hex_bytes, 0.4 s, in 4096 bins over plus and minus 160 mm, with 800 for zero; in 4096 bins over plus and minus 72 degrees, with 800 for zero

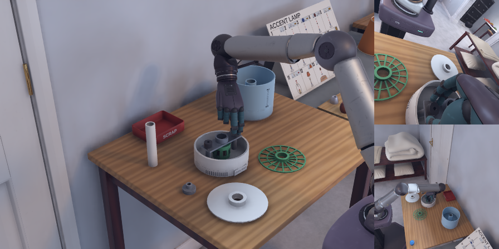R 121 770 1256, 0 100 0, 11 0 -99, 26, tips 15 26 124, 24 67 125, 6 68 125, -10 43 57, -22 41 52. Base. Camera 867, -1 52 86, 100 2 0

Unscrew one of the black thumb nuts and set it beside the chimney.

80380F802803807BA7B6980080080080180D8018008008008027E686280A7DF83B800800800
